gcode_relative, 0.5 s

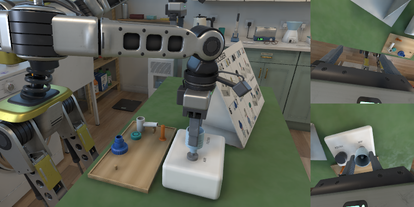R 592 -160 965, 0 0 -100, 0 -100 0, 41. L 441 268 1118, 0 0 -100, 0 -100 0, 110. Camera 638 -601 1251, -28 86 -43, 95 31 1

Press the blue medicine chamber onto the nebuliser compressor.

T1 G91 G1 X-0.4 Y0.5 Z-11.7 A0.0 B0.0 C0.0 S30.3
